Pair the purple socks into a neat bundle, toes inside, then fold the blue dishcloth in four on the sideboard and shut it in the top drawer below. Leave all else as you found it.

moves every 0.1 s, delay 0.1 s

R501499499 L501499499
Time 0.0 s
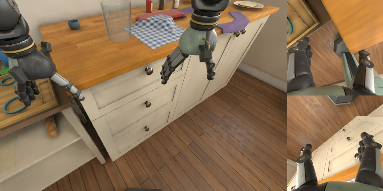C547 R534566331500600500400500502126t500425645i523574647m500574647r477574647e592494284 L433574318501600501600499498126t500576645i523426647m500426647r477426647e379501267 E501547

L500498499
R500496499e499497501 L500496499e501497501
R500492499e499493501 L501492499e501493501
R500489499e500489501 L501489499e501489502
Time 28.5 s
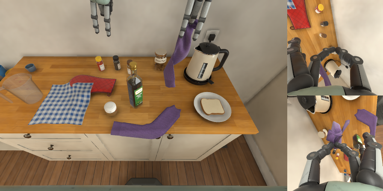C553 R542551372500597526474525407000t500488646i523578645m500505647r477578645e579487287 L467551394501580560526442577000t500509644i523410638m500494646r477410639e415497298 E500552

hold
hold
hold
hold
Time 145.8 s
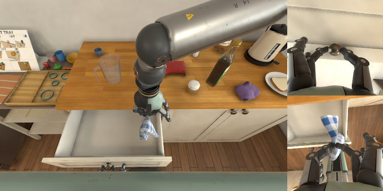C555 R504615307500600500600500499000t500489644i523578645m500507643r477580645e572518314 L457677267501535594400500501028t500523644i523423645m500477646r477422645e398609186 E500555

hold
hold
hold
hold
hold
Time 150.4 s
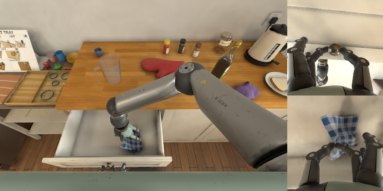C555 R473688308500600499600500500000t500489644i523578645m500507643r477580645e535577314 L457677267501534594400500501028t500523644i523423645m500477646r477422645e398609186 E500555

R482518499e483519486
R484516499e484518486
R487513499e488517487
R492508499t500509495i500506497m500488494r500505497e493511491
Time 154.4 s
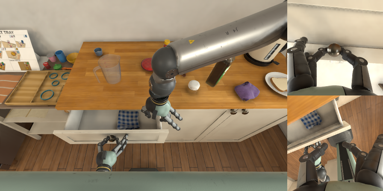C555 R513632311499600500595501468039t500471645i523603629m500527647r477601631e583530315 L456677302502534594400500502016t500518643i523423645m500483645r477419644e398620204 E500555

R551483503500511500500e550487472 L502500549
R550483503500511499500e544482469 L502500545
R546484503500511499500e539484468 L502500540
R537487502499509500500e532492472 L502500531
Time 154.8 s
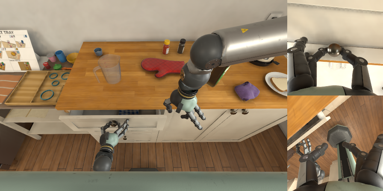C555 R535625312499600500588501453039t500471645i523603629m500527647r477601631e605524303 L456677323501534594400500502017t500518643i523423645m500484645r477419644e401626215 E500555

R526491501499506500500 L502500522
R514495500 L502500516
R504498499500501499500 L502500512
L502500511
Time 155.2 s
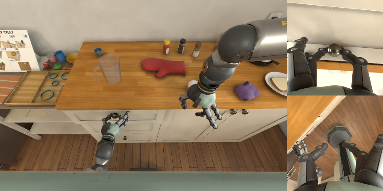C555 R549620313499600500582501442039t500471645i523603629m500527647r477601631e615522294 L456677337501534594400500501017t500518643i523423645m500484645r477419644e402628222 E500555

L502500510
L503500506
hold
hold
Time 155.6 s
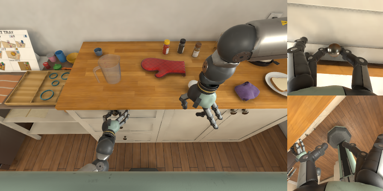C555 R549620313500600500582500442039t500471645i523603629m500527647r477601631e615522294 L456677341501534594400500501017t500518643i523423645m500484645r477419644e403629225 E500555

hold
Lt500493497m500512495r500501501
Lt500499500m500501500r500501500
Lt500501500m500499500r500500499
L502500499r500500499
Lt500501500r500500501
Li500498499m500499500r500501501
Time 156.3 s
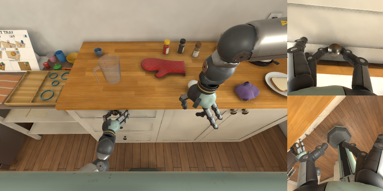C555 R549620313500600500582500442039t500471645i523603629m500527647r477601631e615522294 L456677341501534594400500501021t500520644i523423645m500482646r477419643e403629225 E500555

Lt500505500i500497499m500494500r500499500
Lt500510500i500486493m500489500r500494497
Lt500516500i500483491m500486500r500483489
Lt500516500i500484490m500487500r500484489
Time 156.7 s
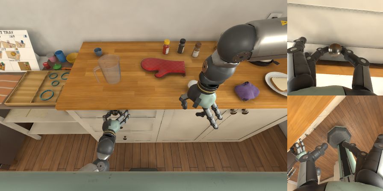C555 R549620313500600500582500442039t500471645i523603629m500527647r477601631e615522294 L457677340501534594400500501030t500525644i523418643m500477646r477417643e403629225 E500555

Lt500516500i500489492m500490500r500487490
Lt500513500r500492493
Lt500507501m500497501
Lt500499501i500496496
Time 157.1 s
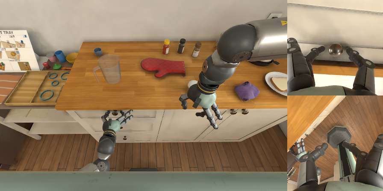C555 R549620313500600500582500442039t500471645i523603629m500527647r477601631e615522294 L457677340500534594400500500057t500540644i523403634m500465646r477401632e404630224 E500555

L500499495t500500501m500495501
L500498488t500501500i500497497m500493500
L500498483m500495500
L500498480
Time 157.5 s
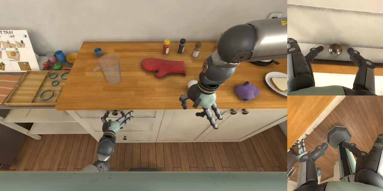C555 R549620313500600500582500442039t500471645i523603629m500527647r477601631e615522293 L456677338500535594400500500066t500543645i523401632m500460647r477398629e403629223 E500555

L498497477
L495495474i500496496e490492487
L493493470e487489485
L491491466
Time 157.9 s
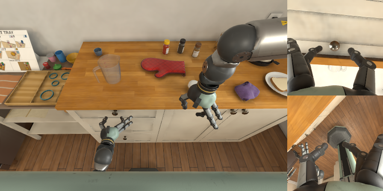C555 R549620313500600500582500442039t500471645i523603629m500527647r477601631e615522294 L456676329501535594400500501070t500545645i523400632m500457647r477398629e400626217 E500555

L491492468
L492493473
L495495483
L498498493
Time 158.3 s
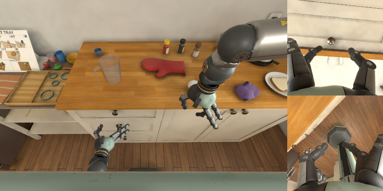C555 R549620313500600500582500442039t500471645i523603629m500527647r477601631e615522294 L452673317501535594400500501070t500545645i523400632m500457647r477398629e395621210 E500555

R500500500
hold
hold
hold
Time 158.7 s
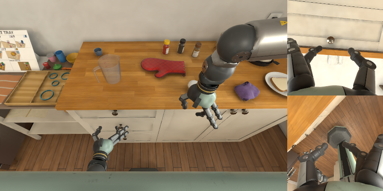C555 R549620313500600500582500442039t500471645i523603629m500527647r477601631e615522294 L451672314501534594400500501070t500545645i523400632m500457647r477398629e394620208 E500555

hold
L499500499
hold
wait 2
L496502508
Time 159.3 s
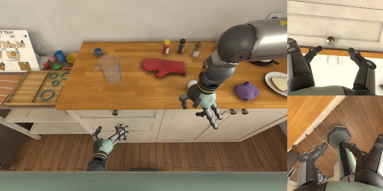C555 R549620313500600500582500442039t500471645i523603629m500527647r477601631e615522294 L451672314501534594400500501070t500545645i523400632m500457647r477398629e394620209 E500555

L493506517
L490509526
L488511531
L491508526
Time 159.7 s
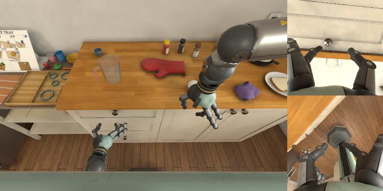C555 R549620313500600500582500442039t500471645i523603629m500527647r477601631e615522294 L449675321500534594400500500070t500545645i523400632m500457647r477398629e394621213 E500555

L494504518
L497502511
L499501508
L500499508
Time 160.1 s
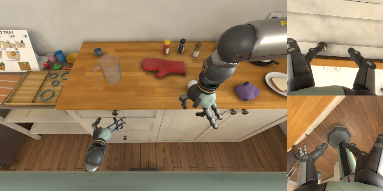C555 R549620313500600500582500442039t500471645i523603629m500527647r477601631e615522294 L446678330500534594400500500070t500545645i523400632m500457647r477398629e394623218 E500555

L499499508
L499500508
L499499508
L500499506
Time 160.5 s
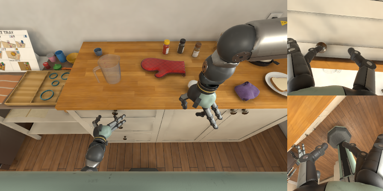C555 R549620313500600500582500442039t500471645i523603629m500527647r477601631e615522294 L446678334501534594400500501070t500545645i523400632m500457647r477398629e394624220 E500555

L499499503
L499499496
L500498488
L501497478
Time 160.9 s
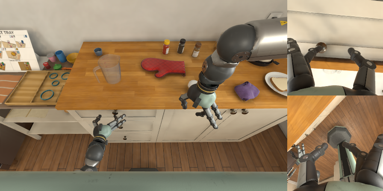C555 R549620313500600500582500442039t500471645i523603629m500527647r477601631e615522294 L446678334501534594400500501070t500545645i523400632m500457647r477398629e394623220 E500555

L501495471
L502492466e495492484
L504490465
L503491471
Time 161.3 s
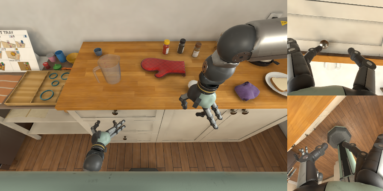C555 R549620313500600500582500442039t500471645i523603629m500527647r477601631e615522294 L446676322501534594400500501070t500545645i523400632m500457647r477398629e392620214 E500555

L502494479
L501497488
hold
L500499499
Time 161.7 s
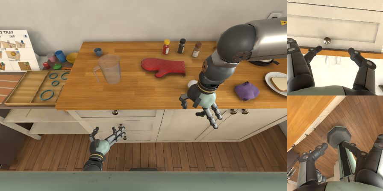C555 R549620313500600500582500442039t500471645i523603629m500527647r477601631e615522294 L447673313501535594400500501070t500545645i523400632m500457647r477398629e391617209 E500555

hold
hold
hold
hold
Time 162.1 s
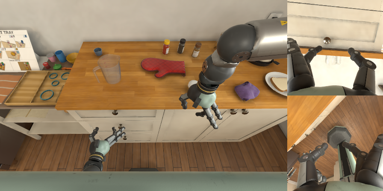C555 R549620313500600500582500442039t500471645i523603629m500527647r477601631e615522294 L447673313501534594400500501070t500545645i523400632m500457647r477398629e391618208 E500555

hold
hold
hold
hold
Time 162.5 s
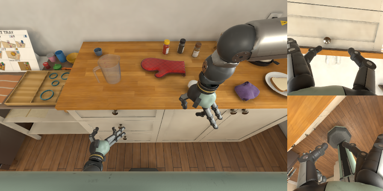C555 R549620313500600500582500442039t500471645i523603629m500527647r477601631e615522294 L447673313501534594400500501070t500545645i523400632m500457647r477398629e391618208 E500555

done
